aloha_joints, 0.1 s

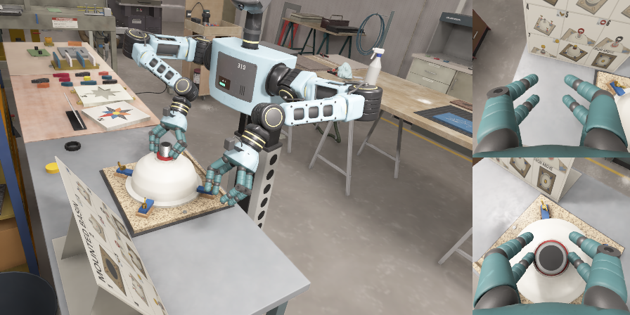R joints 97 21 -106 118 -131 67 -4, 464 41 157, 58 25 -77, 40 -92 0, 52, tips 18 -34 131, 19 34 131, -19 34 131, -19 -35 131. L joints -36 103 36 110 -102 52 -55, 555 383 231, 61 -1 -79, -1 -100 0, 38, tips 18 27 131, 19 -27 131, -19 -27 131, -19 27 130. Torso joints 772. Base. Camera 1048 807 712, -68 -54 -50, -67 73 13
[-0.637, 1.798, 0.620, 1.926, -1.774, 0.905, -0.959, 0.34, 0.018, 0.027, 0.131, 0.019, -0.027, 0.131, -0.019, -0.027, 0.131, -0.019, 0.027, 0.130, 1.701, 0.375, -1.851, 2.063, -2.288, 1.177, -0.066, 0.46, 0.018, -0.034, 0.131, 0.019, 0.034, 0.131, -0.019, 0.034, 0.131, -0.019, -0.035, 0.131, 0.772, 0.000, 0.000, 0.000]

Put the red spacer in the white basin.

[-0.637, 1.799, 0.620, 1.926, -1.773, 0.904, -0.959, 0.34, 0.018, 0.027, 0.130, 0.019, -0.027, 0.131, -0.019, -0.027, 0.130, -0.019, 0.027, 0.131, 1.694, 0.374, -1.856, 2.061, -2.298, 1.174, -0.062, 0.47, 0.018, -0.034, 0.131, 0.019, 0.035, 0.131, -0.019, 0.029, 0.130, -0.019, -0.029, 0.131, 0.772, 0.000, 0.000, 0.000]
